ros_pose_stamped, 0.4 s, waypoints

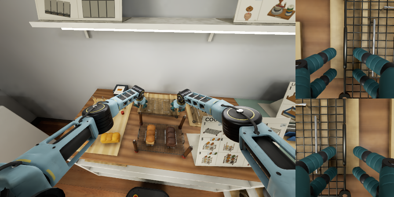R 674 -169 902, 34 -1 -94, -2 -100 0, 25, tips 19 -20 131, 19 20 131, -19 20 131, -19 -20 131. L 682 121 902, 34 -1 -94, -2 -100 0, 24, tips 19 20 131, 19 -20 131, -19 -21 131, -19 21 131. Base. Head 6 44. Camera 138 8 1514, 71 8 -70, 10 -99 0
right_pose: {position: {x: 0.6740, y: -0.1693, z: 0.9024}, orientation: {x: 0.985, y: -0.008, z: 0.171, w: 0.001}}
right_gripper: {position: 0.0246}
right_thumb: {thumb_x: 0.0186, thumb_y: -0.0205, thumb_z: 0.1314}
right_index: {index_x: 0.0186, index_y: 0.0203, index_z: 0.1313}
right_middle: {middle_x: -0.0186, middle_y: 0.0203, middle_z: 0.1313}
right_ring: {ring_x: -0.0186, ring_y: -0.0202, ring_z: 0.1314}
left_pose: {position: {x: 0.6823, y: 0.1213, z: 0.9019}, orientation: {x: 0.985, y: -0.009, z: 0.172, w: 0.001}}
left_gripper: {position: 0.0238}
left_thumb: {thumb_x: 0.0188, thumb_y: 0.0198, thumb_z: 0.1314}
left_index: {index_x: 0.0186, index_y: -0.0202, index_z: 0.1312}
left_middle: {middle_x: -0.0186, middle_y: -0.0206, middle_z: 0.1310}
left_ring: {ring_x: -0.0186, ring_y: 0.0207, ring_z: 0.1310}
base: {forward: 0.0000, left: 0.0000, turn_left: 0.000}
head: {pan: 0.105, tilt: 0.766}

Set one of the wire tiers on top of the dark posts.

right_pose: {position: {x: 0.6749, y: -0.1696, z: 0.9034}, orientation: {x: 0.985, y: -0.005, z: 0.174, w: 0.000}}
right_gripper: {position: 0.0054}
right_thumb: {thumb_x: 0.0186, thumb_y: -0.0101, thumb_z: 0.1314}
right_index: {index_x: 0.0186, index_y: 0.0105, index_z: 0.1313}
right_middle: {middle_x: -0.0186, middle_y: 0.0106, middle_z: 0.1313}
right_ring: {ring_x: -0.0186, ring_y: -0.0100, ring_z: 0.1313}
left_pose: {position: {x: 0.6821, y: 0.1212, z: 0.9018}, orientation: {x: 0.984, y: -0.003, z: 0.178, w: 0.000}}
left_gripper: {position: 0.0058}
left_thumb: {thumb_x: 0.0188, thumb_y: 0.0094, thumb_z: 0.1314}
left_index: {index_x: 0.0186, index_y: -0.0117, index_z: 0.1312}
left_middle: {middle_x: -0.0186, middle_y: -0.0121, middle_z: 0.1310}
left_ring: {ring_x: -0.0186, ring_y: 0.0122, ring_z: 0.1309}
base: {forward: 0.0001, left: 0.0001, turn_left: 0.000}
head: {pan: 0.104, tilt: 0.766}
